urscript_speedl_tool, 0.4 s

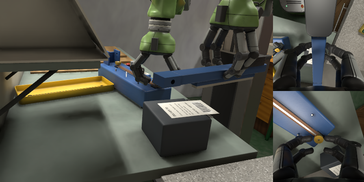R 60 219 643, -3 100 -8, 96 0 -29, 28, tips 19 -22 131, 18 22 131, -18 21 130, -18 -21 130. L 203 132 518, 0 100 0, 52 0 -86, 29, tips 18 22 146, 18 -23 146, -18 -23 146, -18 22 146. Base. Camera 292, 2 35 94, 100 -5 0

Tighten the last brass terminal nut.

speedl(in_tool([0.015, 0.032, 0.000, -0.18, -0.01, -2.18]), a=5) # right
rq_move(200) # right
set_thumb([0.000, 0.000, 0.000]) # right
set_index([0.000, 0.000, 0.000]) # right
set_middle([0.000, 0.000, 0.000]) # right
set_ring([0.000, 0.000, 0.000]) # right
speedl(in_tool([0.000, 0.000, 0.000, 0.00, 0.00, 0.00]), a=5) # left
rq_move(226) # left
set_thumb([0.000, 0.000, 0.000]) # left
set_index([0.000, 0.000, 0.000]) # left
set_middle([0.000, 0.000, 0.000]) # left
set_ring([0.000, 0.000, 0.000]) # left
set_base([0.000, 0.000, 0.000])
